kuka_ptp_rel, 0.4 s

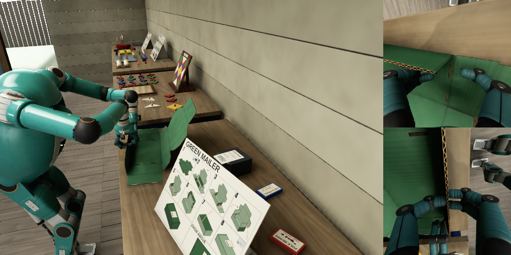R joints 88 47 -71 108 81 -77 -101, 437 -41 831, 0 18 -98, -100 -1 -1, 0, tips 0 -8 126, 12 8 129, -12 8 129. L joints 61 46 -42 105 72 -87 -29, 460 101 801, -1 -30 -95, -3 95 -30, 44, tips 0 31 129, 12 -29 130, -12 -31 130. Torso joints 437. Base. Camera 624 -1299 1500, 10 90 -42, 99 -12 -3

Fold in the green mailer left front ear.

R: PTP_REL {A1 0.02, A2 -0.05, A3 -0.01, A4 -0.02, A5 -0.01, A6 -0.02, A7 0.03}
L: PTP_REL {A1 3.53, A2 2.10, A3 -0.89, A4 -5.33, A5 0.57, A6 -3.81, A7 -4.00}
L: GRIP(46.3)
L: SET_index({index_x 0.0, index_y -1.0, index_z 0.2})
